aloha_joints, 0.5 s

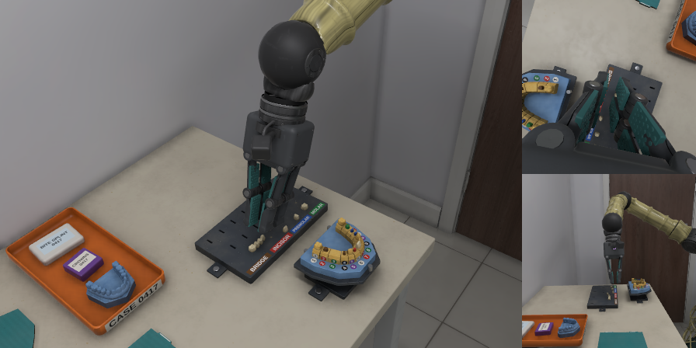R joints 138 46 41 111 -59 -52 -10, 729 -208 101, 19 28 -94, 81 -58 -1, 14. Torso joints 443. Base. Camera 687 355 635, 6 -77 -63, -100 -3 -6
[2.415, 0.811, 0.723, 1.934, -1.027, -0.906, -0.177, 0.12, 0.443, 0.000, 0.000, 0.000]

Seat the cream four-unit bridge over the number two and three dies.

[2.351, 0.759, 0.690, 1.886, -1.074, -0.877, -0.143, 0.13, 0.442, 0.000, 0.000, 0.000]
